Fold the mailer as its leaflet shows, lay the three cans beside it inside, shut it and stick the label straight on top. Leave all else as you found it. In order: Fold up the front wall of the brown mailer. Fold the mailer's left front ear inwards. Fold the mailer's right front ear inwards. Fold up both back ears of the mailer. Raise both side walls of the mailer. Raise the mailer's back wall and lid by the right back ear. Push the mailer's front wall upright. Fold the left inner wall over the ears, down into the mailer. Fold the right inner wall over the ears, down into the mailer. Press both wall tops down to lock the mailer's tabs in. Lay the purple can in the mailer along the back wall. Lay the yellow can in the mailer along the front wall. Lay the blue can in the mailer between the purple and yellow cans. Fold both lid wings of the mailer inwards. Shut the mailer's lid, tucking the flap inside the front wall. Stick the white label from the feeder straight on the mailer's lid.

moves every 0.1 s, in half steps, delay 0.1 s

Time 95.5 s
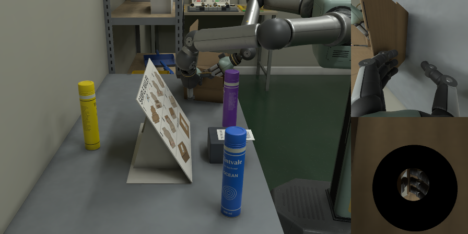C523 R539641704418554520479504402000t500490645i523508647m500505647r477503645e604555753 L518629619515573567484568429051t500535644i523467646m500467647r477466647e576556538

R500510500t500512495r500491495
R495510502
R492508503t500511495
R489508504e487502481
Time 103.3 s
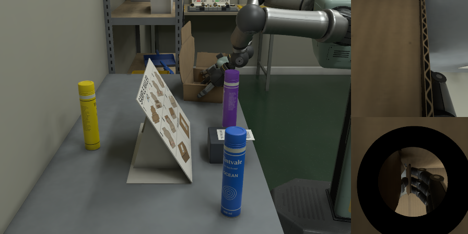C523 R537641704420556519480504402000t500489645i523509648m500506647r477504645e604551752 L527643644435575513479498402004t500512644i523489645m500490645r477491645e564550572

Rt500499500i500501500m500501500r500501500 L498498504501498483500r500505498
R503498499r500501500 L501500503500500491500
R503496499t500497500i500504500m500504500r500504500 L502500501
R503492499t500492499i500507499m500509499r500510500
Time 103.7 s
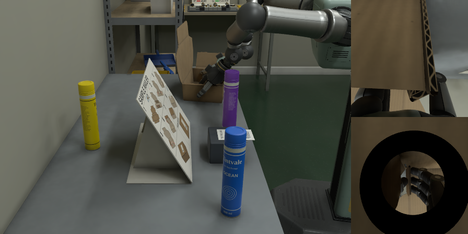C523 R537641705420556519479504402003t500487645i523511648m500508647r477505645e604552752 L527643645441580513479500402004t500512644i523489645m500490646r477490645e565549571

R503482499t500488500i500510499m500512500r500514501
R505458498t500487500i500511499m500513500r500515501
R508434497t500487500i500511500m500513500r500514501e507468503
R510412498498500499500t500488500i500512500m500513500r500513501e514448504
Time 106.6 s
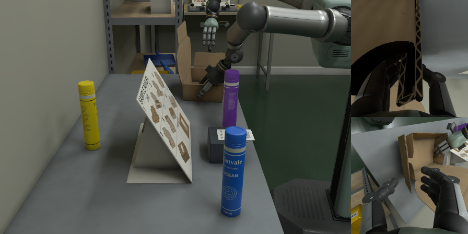C523 R543615738488571431487430430050t500466645i523533647m500533647r477533647e628548774 L527643645440579513479500402003t500510643i523489644m500490645r477490645e565549571

R495596496480500504500
R492562456493500501500
R489516439
R491492434
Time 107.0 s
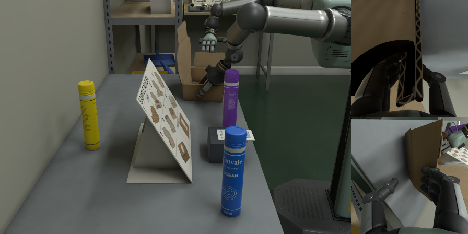C523 R541628732487564424489423437050t500466645i523533647m500533647r477533647e627559774 L527643645441579513479500402003t500510643i523489644m500490645r477490645e565549570

R491486436e495502497
R491490440e492500494
R492496443
R492502443
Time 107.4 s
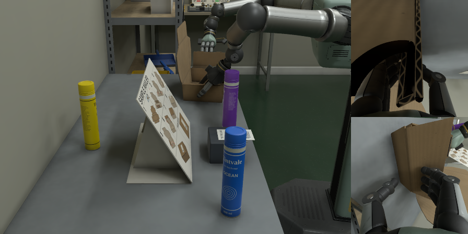C523 R539626719487564424489423437050t500466645i523533647m500533647r477533647e626560774 L527643645441579513479500402003t500510643i523489644m500490645r477490645e564549571

R492500447
R496500467
R499498488
hold
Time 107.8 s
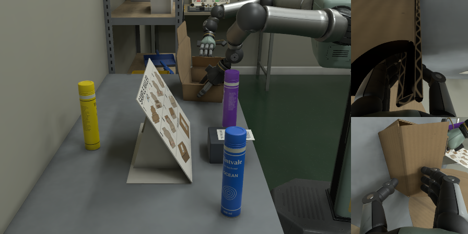C523 R538627713487564424489423437050t500466645i523533647m500533646r477533647e624561773 L527643645441579513479500402003t500510643i523489644m500490645r477490645e564549571

hold
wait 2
R497508488504500500500t500503500i500497500m500497500r500497500
R492516479512500499500t500505500i500495500m500495500r500495500
R496522476530500503500
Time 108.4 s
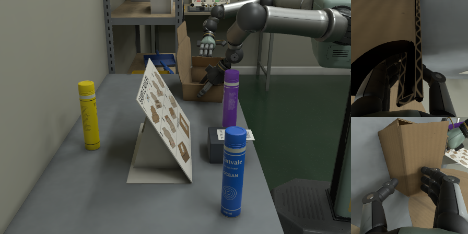C523 R537628711487566426489425435048t500466645i523532647m500532647r477532647e623561772 L527643645441579513479500402003t500510643i523489644m500490645r477490645e564549571

R500524480546502506500i500498500m500498500r500498500
R503516488535502505500t500511498i500494499m500494499r500495499
Rt500517495i500489498m500491498r500492498
R503504499t500511497i500493499m500494499r500494499
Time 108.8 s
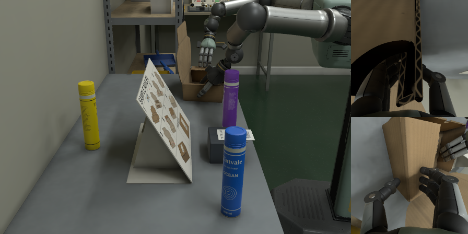C523 R537631708483580442490441420036t500474644i523530646m500528646r477527646e621557770 L527643645441579513479501402003t500510643i523489644m500490645r477490645e564549571

Rt500494502i500498501m500501501r500502501
Rt500489503
R503504499506500501500t500494503i500501500m500502501r500500501
R504514495519500507500t500504499i500497499m500497499
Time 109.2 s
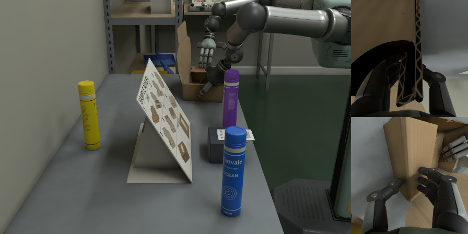C523 R537632709483580443490441420033t500475644i523528647m500526647r477526646e621557770 L527643645441579513479500402003t500510643i523489644m500490645r477490645e564549571

R505524494529502514500t500507498r500497499
R505530494529504514500
R504528497522504510500t500504499
R503520499513502506500t500502500
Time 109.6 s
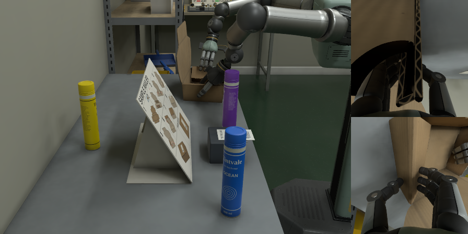C523 R537636708476588458493455411029t500479643i523528646m500525646r477523646e621556770 L527643645441579513479501402003t500510643i523489644m500490645r477490645e564549571

Rt500502500i500497500m500498500r500499500
Rt500503500i500496500m500497500r500498500
Rt500504500i500495500
Rt500504499m500496500r500497500
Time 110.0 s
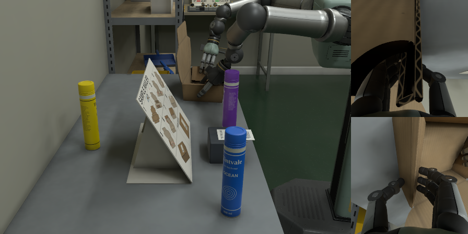C523 R537638708474588461493458409026t500481643i523527646m500524646r477522646e621557770 L527643645441579513479500402003t500510643i523489644m500490645r477490645e564549571

R503506499509502500500t500505498i500494499m500495499r500497499e489490490
R502516496523504498500t500506498i500494499m500495499r500496499
R500520496534508498500t500506498i500494499m500494499r500496499
R502522496538510500500t500505499i500494499r500496500
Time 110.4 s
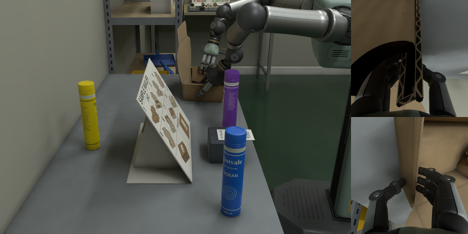C523 R537639708474591468492465407020t500484642i523524646m500522646r477520645e618554768 L527643645440579513479500402003t500510643i523489644m500490645r477490645e565549571

R503524499539508503500t500506499i500493499m500494499r500495500 Li500515493m500514494
R504522502538508505500m500493499r500494499
R504514502532508513500t500507498i500492498m500492498r500493498
R504510500524508525500t500508497i500492498m500492498r500493498
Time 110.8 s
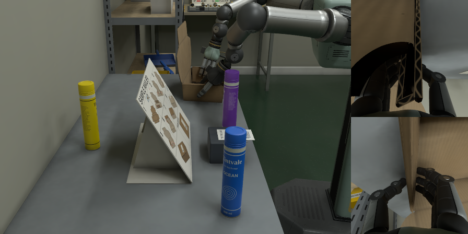C523 R537642708469595498485493401016t500486642i523522646m500520646r477518645e609551758 L527643645441579513479501402003t500510643i523489644m500490645r477490645e564549571

R506506501516504532500t500509497e503502504
R505502503511502534500t500510497i500493499m500493499r500494499
R505500503508500535500t500510496i500493499r500494498
R504498502508500535500t500512495i500492498m500492498r500493498
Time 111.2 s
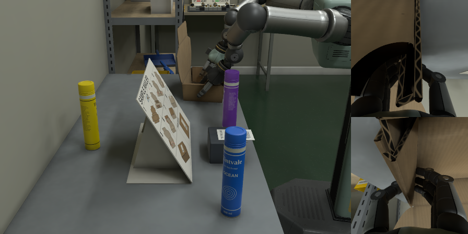C523 R537642708450586508483500401014t500487642i523520645m500518645r477516645e610551760 L527643645441579513479501402003t500510643i523489644m500490645r477490645e564549571

R504498502505500527500t500513495i500490498m500490497r500493498
Rt500514494r500493498
R502498501t500515494i500489498m500490497r500493498
Rt500515493m500489497r500492498 Lt500475486r500515493
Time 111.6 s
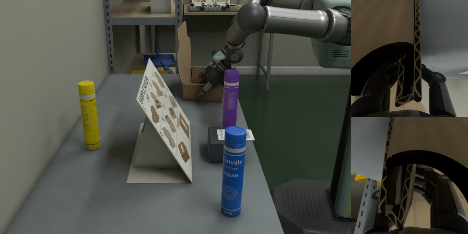C523 R538642708436576511483499401012t500488643i523520645m500517646r477515645e612554762 L527643645441579513479501402003t500510643i523489644m500490645r477490645e565549571

Rt500516492i500488497m500489496r500491497
Rt500517492i500488497m500488496r500490497
R500500500504500506500t500518491i500488497m500487495r500490496 L503504499499496506500t500479489i500513494m500512495r500513495
R501504498506500512500t500519490i500488497r500490496 L505498503500494520500t500482491i500512495m500511496r500511496
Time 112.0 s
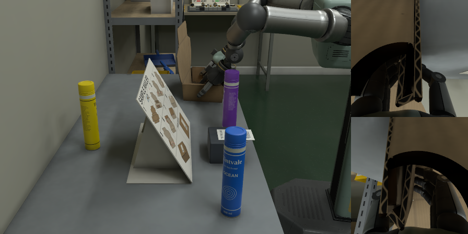C523 R538642708436576511483500401010t500488643i523518645m500516646r477514646e612554762 L527643645440579513479501402003t500510643i523489644m500490645r477490645e564549572

R504508497507500512500t500517492i500490498m500489496 L505498504499494526500t500484492i500510496m500509497r500510496
R505510498507500512500t500515493i500491498m500491497r500492497 L505502504499498522500t500484493i500509497
R506512496507500512500t500514493i500493498r500493497e491514491 L503506504499500515500t500485493i500508497m500507497r500509496
R504516495504500511500t500513494m500492497r500494498e491514496 L503512504500500513500t500485493i500507497r500508496
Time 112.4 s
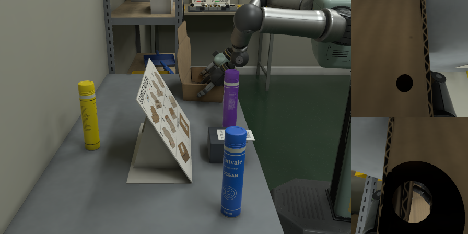C523 R537642708429569514483503402008t500489643i523516645m500515646r477513645e611556762 L527643645430570511482497402004t500512644i523490644m500490645r477491646e563551577

R504524495502500510500i500495499m500493497e495516496 L501518503501500516500i500506498
R504530497504498511500t500512494i500495499m500495498 L501526503501500516500t500484492i500504499r500506497
R504536497506498512500 L501530503499500515500i500504500m500506498
R504540495t500512495i500496499m500495499 L502534501500500518500
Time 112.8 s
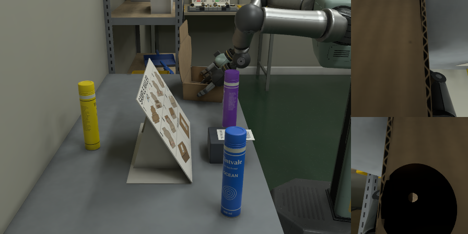C523 R538642708427567517481504402005t500489642i523513645m500512645r477511645e610556761 L527643645428568511482497402004t500512644i523490644m500490645r477491646e563551578

R504540495502496514500 L502536501
hold
hold
hold
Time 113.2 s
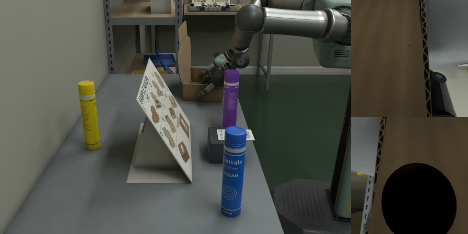C523 R537643708428567516479501402005t500488643i523511644m500511645r477512645e611557761 L527643645428569511481497402005t500513644i523490645m500490646r477491645e563552577

hold
R508534497
hold
hold
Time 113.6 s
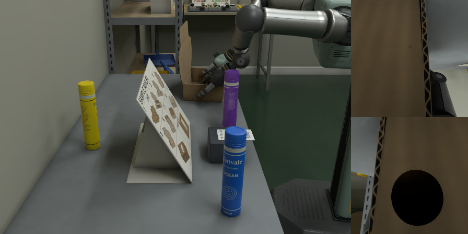C523 R537643708428567516480501402005t500488643i523511644m500511645r477511645e611558761 L527643645428569511481497402004t500513644i523490645m500490646r477491645e563552577

R508532497t500507497i500499500m500498499r500497499 L504532502t500491496i500502499m500503499r500503499
R508530497t500501500i500499500m500499500r500499500 L504530502500498518500t500499500i500501500m500501500r500501500
R506528496508494511500t500499500i500501500m500501500r500501500 L502528501t500501500i500499500m500499500r500499500
R505526498 L503524499503498517500
R504522497503496512500t500500499i500502500m500502500r500502500 L501522498501498516500t500500499i500498500m500498500r500498500
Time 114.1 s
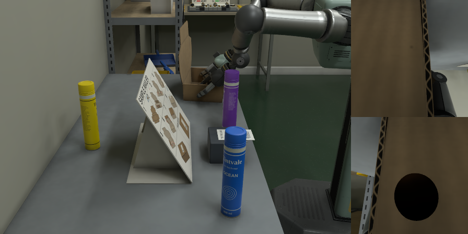C523 R537643708429568516481504402007t500487643i523512645m500512645r477512645e610557761 L527643646429569511481497402007t500515645i523489645m500490646r477491645e563552577

R504518497t500499500r500502500 L501518498t500500499i500498500m500498500r500498500
R502512496500498513500t500496500i500505500m500505500r500505500 L501512498500498513500t500504499i500495500m500495500r500495500
R502506496499500511500t500489501i500510501m500509501r500509501 L501506498501500512500t500508500i500491501m500491501r500490501
R502500496498500508500t500488501i500512501m500511501r500511501 L501500498500500509500t500513500i500487501m500487501r500487501
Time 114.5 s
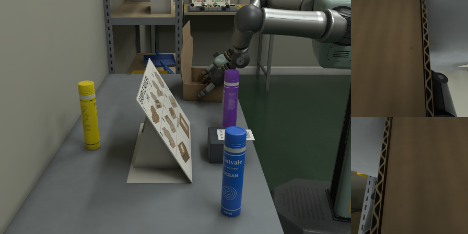C523 R537643708429569516480503402012t500485643i523515645m500515645r477515645e611557761 L527644646430570511481497402013t500517644i523486645m500487646r477487645e563552577

R502492496496500503500t500490501i500509501m500509501r500509501 L501490498500500500500t500510501r500489501e499492502
R506474496493498488500t500494501i500505501 L501468498501498478500t500506500m500493500e507466481
R512456497490494471500 L504444497502498454500t500502500r500496500
R514450498484494455500 L504436495504500435500
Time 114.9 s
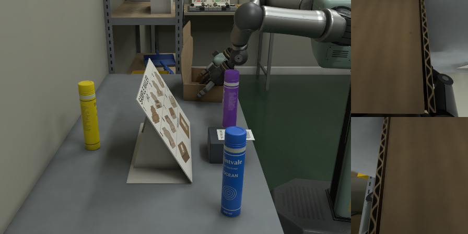C523 R538640708435575513481500402033t500474645i523525646m500525646r477525646e613552762 L527639646439579511481499402034t500527645i523475646m500475647r477476646e565545572

R511456501479494446500m500501500 L504444495505504425500m500499500r500499500
R506460501477494445500t500499500e496466489 L502450496505506423500
R504462502476496442500e480470473 L499454493506506427500
R503462499475496442500e468466456 L498468477504504453500e501482516
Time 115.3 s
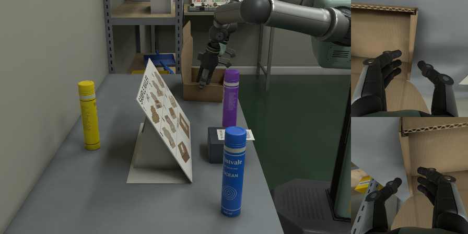C523 R540631708467594498484492402035t500473645i523525646m500525646r477525646e612544761 L529629644488598514482512402035t500527645i523474646m500474647r477474646e566541570

R505466503476496447500e466456446 L496488461502502481500e506480492
R508476519486498469500e484462468 L498512466e503496488
R511490538e505482498 L501528485
R509514533 L503538499
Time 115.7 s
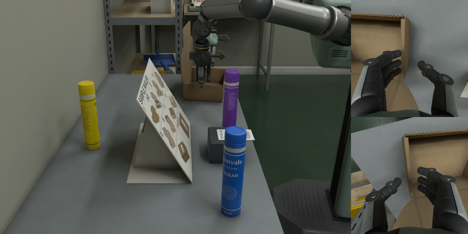C523 R542625711497599485483484403035t500473645i523526646m500526646r477525646e610537756 L528628638503599516482516403035t500527645i523474646m500474647r477474646e567539568

R504532515 L501536503
R499540502 L501534498i500499501
R498540499 Lm500497502r500497502
R497530501i500501501m500501501 Li500497502r500496502
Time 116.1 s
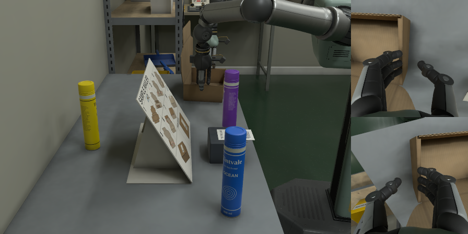C523 R543630714497599484484484403034t500473645i523525646m500525646r477525646e610540757 L528630639502598518482518403033t500527645i523476645m500476645r477476645e567541567

Rr500502501 L501532498i500497503m500496503
Ri500502502m500502502r500502502 Li500497503r500496503
Li500496503m500496503
Ri500503502m500503502r500503502 Li500496503m500495503r500495503
